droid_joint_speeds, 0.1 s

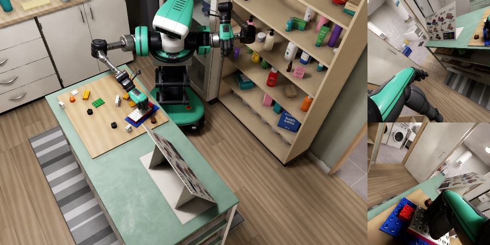R joints -41 122 72 93 118 -45 -18, 646 -167 53, 17 16 -97, 67 71 23, 0, tips 21 44 80, 17 48 124, 6 43 75, -10 40 67, -22 38 59. L joints 156 61 -70 104 99 -115 45, 420 279 281, 1 0 -100, -100 0 -1, 96, tips 15 12 123, 21 -106 124, 4 -106 125, -13 -107 122, -28 -104 102. Torso joints 75. Base. Camera 1857 -52 1412, -63 5 -78, 7 100 1

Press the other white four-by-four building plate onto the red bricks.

[-0.02, 0.00, 0.00, -0.02, 0.01, 0.01, -0.03, 1.00, 0.000, 0.000, 0.000, 0.001, 0.014, -0.002, 0.000, 0.000, 0.000, 0.000, 0.000, 0.000, 0.000, 0.000, 0.000, 0.01, -0.01, 0.00, -0.01, 0.00, -0.01, 0.00, 0.00, 0.000, 0.000, 0.000, 0.000, 0.000, 0.000, 0.000, 0.000, 0.000, 0.000, 0.000, 0.000, 0.000, 0.000, 0.000, -0.003, 0.000, 0.000, 0.00]
